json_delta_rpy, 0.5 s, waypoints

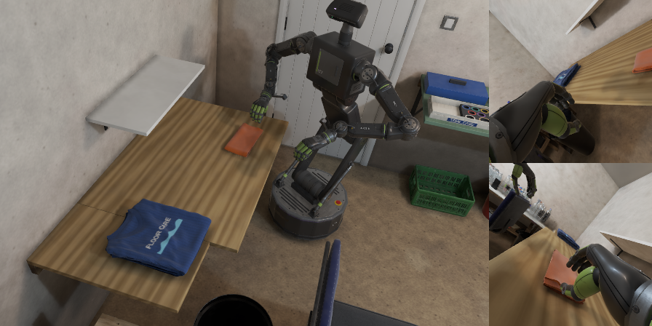R 381 -170 66, 52 31 -79, 68 42 61, 34, tips 15 22 124, 21 72 125, 4 71 125, -13 72 122, -28 74 109. L 479 240 138, 42 -11 -90, -87 23 -44, 36, tips 15 -21 124, 21 -72 125, 4 -72 125, -12 -73 122, -28 -75 109. Base. Camera 1653 1171 1327, -51 -57 -65, -78 62 7

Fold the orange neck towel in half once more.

{"right": {"position": {"x": 13.3, "y": 4.5, "z": 9.1}, "rotation": {"roll": -1.8, "pitch": 3.4, "yaw": -0.1}, "grip": 0.81, "thumb": {"thumb_x": 0.0, "thumb_y": -24.9, "thumb_z": 0.0}, "index": {"index_x": 0.0, "index_y": 25.0, "index_z": 0.0}, "middle": {"middle_x": 0.0, "middle_y": 23.0, "middle_z": 0.0}, "ring": {"ring_x": 0.0, "ring_y": 21.1, "ring_z": 1.0}, "little": {"little_x": 0.0, "little_y": 23.2, "little_z": -3.9}}, "left": {"position": {"x": -0.2, "y": 0.0, "z": 0.1}, "thumb": {"thumb_x": -0.1, "thumb_y": -0.2, "thumb_z": 0.0}, "index": {"index_x": 0.0, "index_y": 0.1, "index_z": 0.0}, "middle": {"middle_x": 0.0, "middle_y": -0.5, "middle_z": 0.0}, "little": {"little_x": 0.1, "little_y": -0.1, "little_z": 0.0}}, "base": {"forward": -0.1, "left": -0.1, "turn_left": 0.0}}
